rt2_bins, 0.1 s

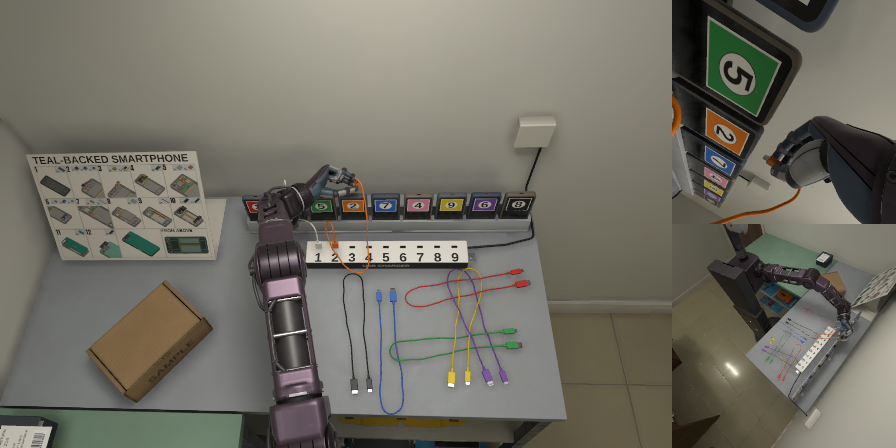R -83 -755 190, -96 17 -22, -18 -98 3, 2, tips 13 32 104, 20 47 105, 5 47 104, -9 36 47, -18 35 43. Base. Camera -31 -13 1240, 0 -52 -85, -99 13 -8

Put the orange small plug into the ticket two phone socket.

0 132 128 127 131 129 132 255 128 128 128 128 128 128 128 128 128 128 128 128 128 128 128 128 128 128
